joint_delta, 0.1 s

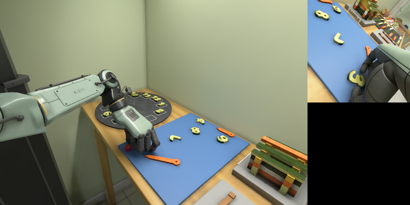R joints -85 -19 106 -38 -95 100, 231 226 865, 2 -1 -100, 96 -28 2, 23, tips 22 27 128, 22 86 130, 8 52 89, -13 48 80. Torso joints 828. Base. Camera 415 -185 1270, -28 85 -44, 95 32 0

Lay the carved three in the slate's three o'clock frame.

R500501496500501501495t500505500i500496500m500500499r500500500 B500500500
